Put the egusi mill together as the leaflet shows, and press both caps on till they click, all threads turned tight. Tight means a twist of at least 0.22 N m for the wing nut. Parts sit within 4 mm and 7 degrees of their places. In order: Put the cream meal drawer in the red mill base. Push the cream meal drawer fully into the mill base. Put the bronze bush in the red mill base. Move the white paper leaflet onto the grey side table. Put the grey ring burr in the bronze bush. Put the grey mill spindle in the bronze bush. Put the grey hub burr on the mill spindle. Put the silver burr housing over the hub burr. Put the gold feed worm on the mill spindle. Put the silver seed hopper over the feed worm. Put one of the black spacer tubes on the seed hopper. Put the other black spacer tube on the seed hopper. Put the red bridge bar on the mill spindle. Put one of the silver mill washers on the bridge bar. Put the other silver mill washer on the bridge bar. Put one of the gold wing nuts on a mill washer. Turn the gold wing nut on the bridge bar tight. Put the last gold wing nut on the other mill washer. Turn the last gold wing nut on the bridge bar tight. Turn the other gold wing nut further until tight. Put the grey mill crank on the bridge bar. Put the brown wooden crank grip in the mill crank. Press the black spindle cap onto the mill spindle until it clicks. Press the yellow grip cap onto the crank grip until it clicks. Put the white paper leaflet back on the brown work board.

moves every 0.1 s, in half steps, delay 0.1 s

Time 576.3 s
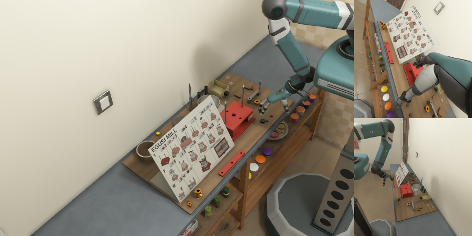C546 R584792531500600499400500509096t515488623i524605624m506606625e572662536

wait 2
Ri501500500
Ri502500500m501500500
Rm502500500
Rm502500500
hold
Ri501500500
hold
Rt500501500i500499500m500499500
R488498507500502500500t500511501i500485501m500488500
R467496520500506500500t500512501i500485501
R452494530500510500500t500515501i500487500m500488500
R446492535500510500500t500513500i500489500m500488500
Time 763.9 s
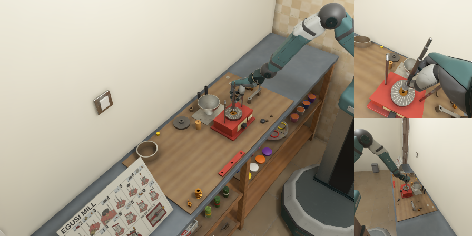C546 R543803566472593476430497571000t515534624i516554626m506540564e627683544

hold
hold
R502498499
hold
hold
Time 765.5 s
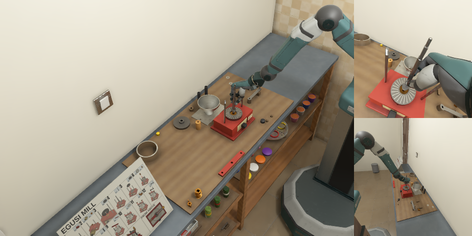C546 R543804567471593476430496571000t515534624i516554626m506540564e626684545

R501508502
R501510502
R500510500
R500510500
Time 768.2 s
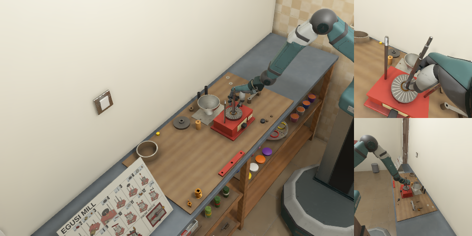C546 R543811567470592476430496572011t515528624i515566625m506543573e623688546

R502486501
R503462503
R511436507501502502500
R522422516501506502500
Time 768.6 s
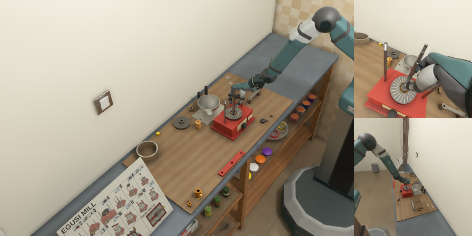C546 R544803568470592476431496572012t515528624i515566625m506544574e627683545

R529426520500506500500
R525442520499506498500
R517464514
R506486506500502500500
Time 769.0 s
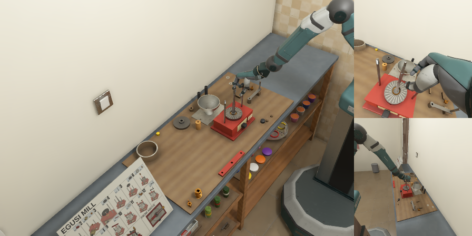C546 R549791571469592477434496575012t515528624i515566625m506544574e636675543

hold
hold
R500500500
Rt500499500i499501500
Rt500490502i499511502
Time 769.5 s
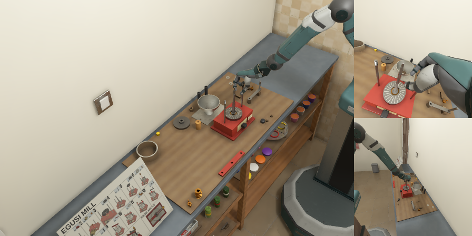C546 R549791572469592477434496575012t515528624i515566625m506544574e637675543

Rt500476502i499525502
Rt500467500i500531500
Rt500469497i501528496
hold
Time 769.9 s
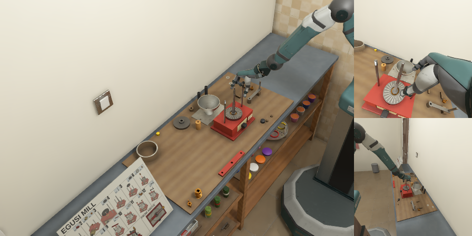C546 R549791572469592477434496575059t515497625i515598626m506544574e637675543

hold
hold
hold
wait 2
R501472502t501514501i500484501
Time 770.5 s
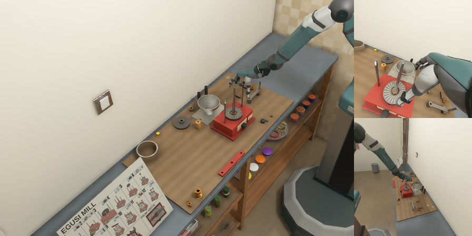C546 R549791572469592477434496575072t515488623i515606624m506544574e637675543

R502444512498504501500t501516501i500482498
R505428544495514504500t500514499i500484495
R507432579494524508500t500510493i501486483
R507458611491532511500t500512486i501489486
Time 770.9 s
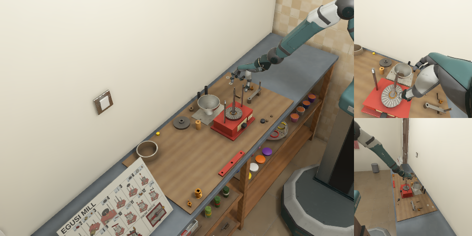C546 R550779578465591478439496579046t516504624i515586621m506544574e644670543

R510486631490538514500t500510485i501491490
R511500641490540514500t500509488i500498497
R513506638490538516500t500504494i500498499
R513522624492534515500
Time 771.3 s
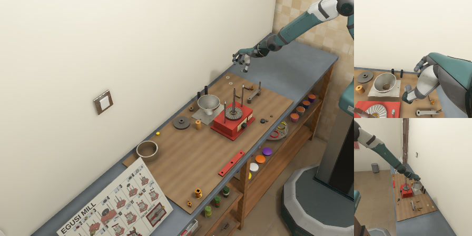C546 R551776608450585483466499594027t516518607i516575608m506544574e643674553

R512540603493526512500t500502499
R509552564498516507500
R507550529t500501500
R504530507501502502500
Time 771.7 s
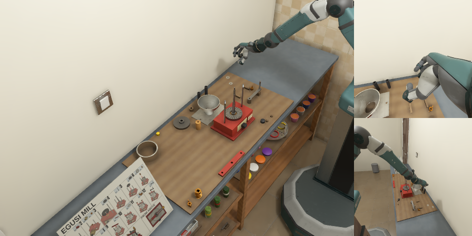C546 R552784622443581487478500598025t516519606i516574608m506544574e639681561

hold
hold
hold
hold
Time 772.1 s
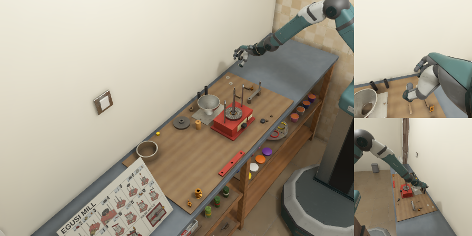C546 R552786622443581488479500598025t516519606i516574608m506544574e638682562

B504500501
B511500501
B520500500
B528500500
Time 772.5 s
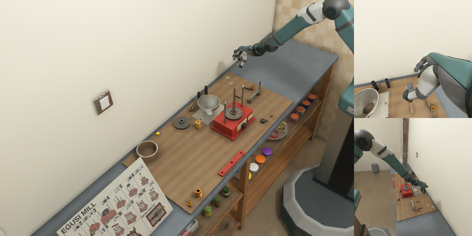C546 R550786619442581487479500598025t516519606i516574608m506544574e635682559

B535500500
B542500500
B549500500
B555500500
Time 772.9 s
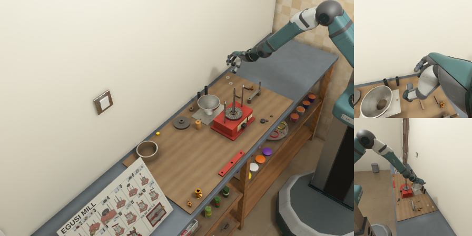C546 R538786606443581487479500598025t516519606i516574608m506544574e624682546

B560500500
B564500500
B568500500
B571500500
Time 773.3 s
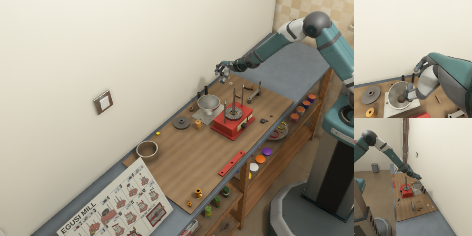C546 R520786587443581487479500598025t516519606i516574608m506544574e605682526

B572500500
B573500500
B573500500
B572500500
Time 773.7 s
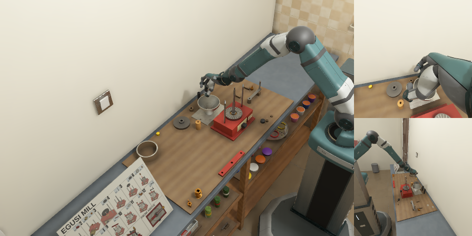C546 R499786564443581488479500598025t516519606i516574608m506544574e585682504

B570500500
B567500500
B563500500
B559500500
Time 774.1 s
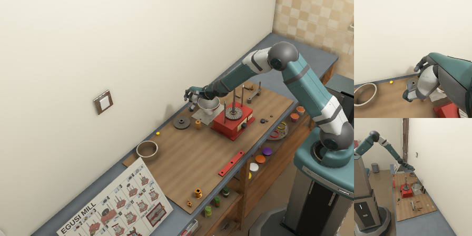C546 R479786543443581488479500598025t516519606i516574608m506544574e565682483

B553500500
B547500500
B540500500
B533500500
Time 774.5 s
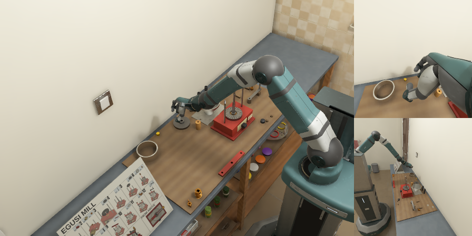C546 R465786528443581488479500598025t516519606i516574608m506544574e551682468

B526500500
B518500500
B509500500
hold
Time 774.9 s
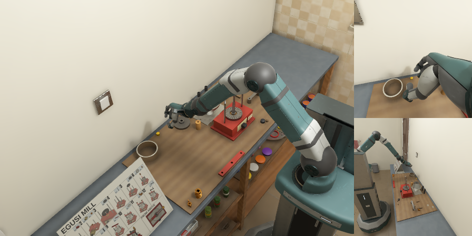C546 R459786522443581488479500598025t516519606i516574608m506544574e546682462

hold
hold
hold
E498500
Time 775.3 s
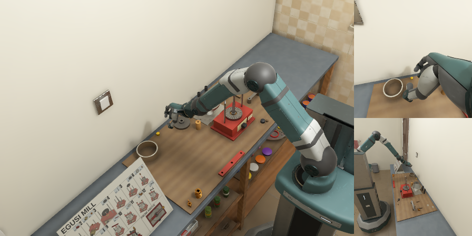C546 R460786522443581488479500598025t516519606i516574608m506544574e546682462

E482502
E452506
E418510
E392513
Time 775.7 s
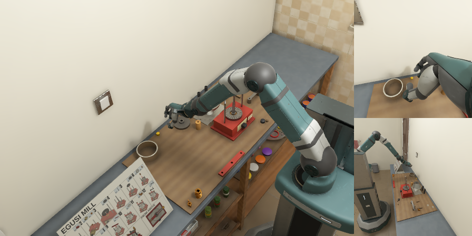C546 R460786522443581488479500598025t516519606i516574608m506544574e546682462

E383514
E393512
E422509
hold
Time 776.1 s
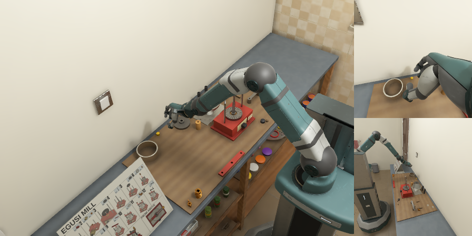C546 R460786522443581488479500598025t516519606i516574608m506544574e546682462

hold
hold
hold
hold
hold
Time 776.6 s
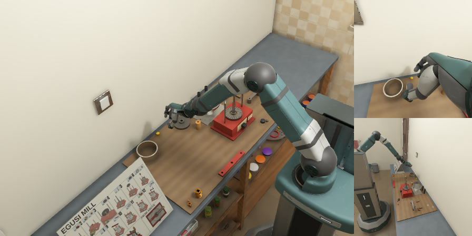C546 R460786522443581488479500598025t516519606i516574608m506544574e546682462

hold
R508514517500504500500
R517532536500506500500
R527550557500510500500
R532560570500512500500
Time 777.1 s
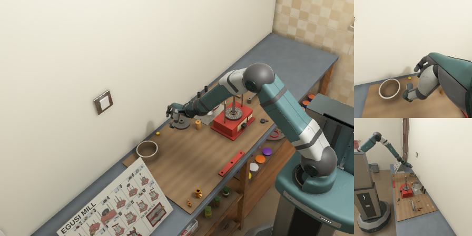C546 R463792529442581490483500599025t516519606i516574608m506544574e545686466

R536568582500514500500
R540574587500516500500
R543578590500516500500
R543576590502514501500
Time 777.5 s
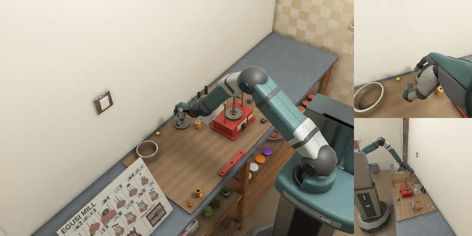C546 R470807546442581496494501600025t516519606i516574608m506544574e543699478

R543574590502514501500
R543574590500514500500
R539568582500512500500
R534558571502510501500
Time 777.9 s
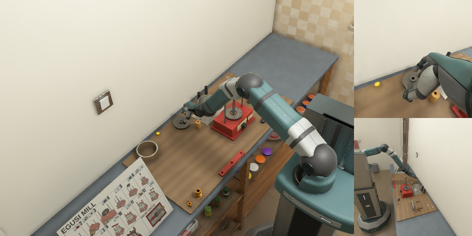C546 R478823565442581501503501600025t516519606i516574608m506544574e544715489

R527544552502508501500
R520530538502506501500
R513514521
hold
